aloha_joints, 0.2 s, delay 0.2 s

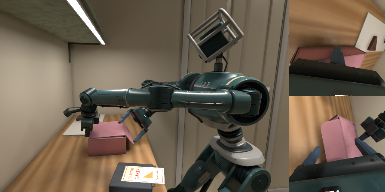R joints 86 46 -104 134 -162 53 8, 444 -38 918, 69 51 -52, 60 2 80, 110. L joints 94 3 -101 42 -63 64 34, 632 -31 912, 12 -43 -90, -3 -90 43, 0. Torso joints 330. Base. Camera 510 817 1224, -16 -97 -16, -99 16 2
[1.632, 0.058, -1.767, 0.741, -1.095, 1.126, 0.591, 0.00, 1.499, 0.800, -1.816, 2.332, -2.831, 0.928, 0.146, 1.00, 0.330, 0.000, 0.000, 0.000]

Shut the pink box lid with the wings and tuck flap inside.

[1.632, 0.058, -1.767, 0.741, -1.095, 1.126, 0.591, 0.00, 1.513, 0.785, -1.806, 2.250, -2.786, 0.863, 0.111, 1.00, 0.330, 0.000, 0.000, 0.000]
